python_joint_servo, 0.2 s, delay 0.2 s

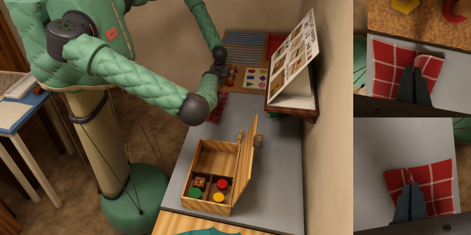R joints 68 10 -111 100 64 -71 10, 533 168 81, -3 0 -100, -100 3 3, 2. L joints 62 70 -103 113 -117 59 -40, 537 432 81, -4 0 -100, 100 -4 -4, 2. Torso joints 933. Base. Camera 801 -1072 1129, -27 71 -65, 96 28 -10
right.servo_j([1.189, 0.180, -1.933, 1.747, 1.119, -1.235, 0.170])
right.gripper.move(0.002)
left.servo_j([1.074, 1.224, -1.806, 1.979, -2.037, 1.038, -0.702])
left.gripper.move(0.002)
torso.move(0.933)
base.move(0.000, 0.000, 0.000)

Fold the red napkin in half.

right.servo_j([1.158, 0.169, -1.965, 1.754, 1.076, -1.218, 0.213])
right.gripper.move(0.003)
left.servo_j([1.030, 1.229, -1.825, 1.986, -2.092, 0.998, -0.668])
torso.move(0.934)
